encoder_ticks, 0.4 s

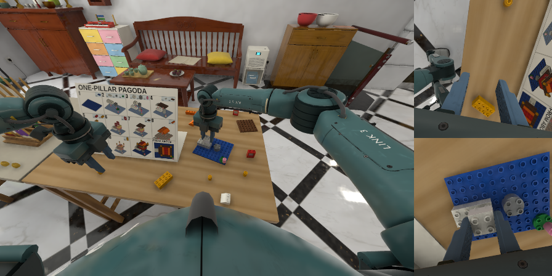R joints 86 7 -101 62 -87 78 -98, 541 -16 60, -1 1 -100, -45 -89 0, 31. L joints 105 74 -106 125 -89 86 -52, 362 308 147, 1 0 -100, 98 -21 1, 39. Torso joints 319. Base. Head -1 46. Camera 110 -2 508, 69 -2 -72, -3 -100 0
3028,2129,897,2757,1054,2933,932,31,3237,2894,841,3465,1041,3025,1454,39,319,0,0,2048,2031,2572

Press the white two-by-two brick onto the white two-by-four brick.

3018,2125,888,2755,1042,2922,937,0,3237,2894,841,3465,1040,3025,1454,39,319,0,0,2048,2031,2572
